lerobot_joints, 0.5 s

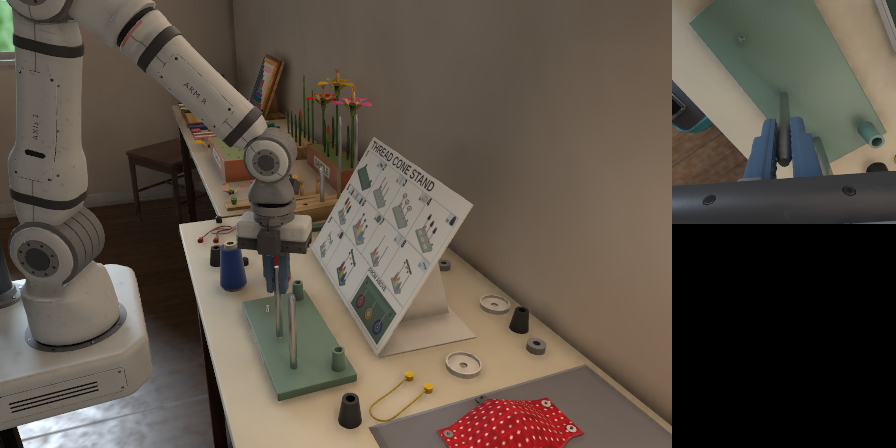R joints 29 5 129 0 45 -85, 382 -174 122, 0 0 -100, 83 -55 0, 11. Torso joints 393. Base. Camera 159 -901 576, 38 83 -41, 91 -41 1
{"j1.pos": 28.6, "j2.pos": 5.3, "j3.pos": 129.3, "j4.pos": 0.1, "j5.pos": 45.2, "j6.pos": -85.2, "grip.pos": 10, "t1.pos": 393.3, "forward.pos": 0.0, "left.pos": 0.0, "turn_left.pos": 0.0}

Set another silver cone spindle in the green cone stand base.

{"j1.pos": 28.6, "j2.pos": 5.1, "j3.pos": 129.4, "j4.pos": 0.0, "j5.pos": 45.1, "j6.pos": -32.7, "grip.pos": 6, "t1.pos": 393.4, "forward.pos": 0.1, "left.pos": 0.0, "turn_left.pos": 0.0}
